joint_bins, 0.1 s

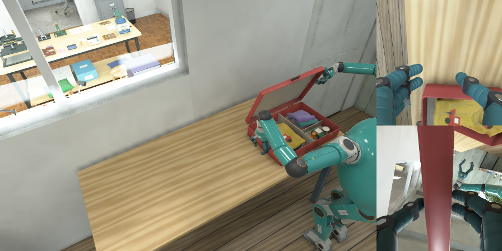R joints 115 84 -94 85 20 64 -33, 566 -160 331, 5 100 0, -92 5 -38, 38, tips 0 -29 145, 12 27 146, -12 27 146. L joints 138 118 -98 109 -74 102 16, 377 482 212, 0 1 -100, 100 -4 0, 50, tips 0 34 146, 12 -33 147, -12 -33 147. Torso joints 396. Base. Camera -330 1267 1334, 67 -33 -67, -51 -85 -9

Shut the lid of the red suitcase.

125 132 130 135 128 125 120 77 128 128 128 128 128 128 128 128 128 128 128 128 128 128 128 128 102 128 128 128 128 128 128 128 128 128 128 128 128 128
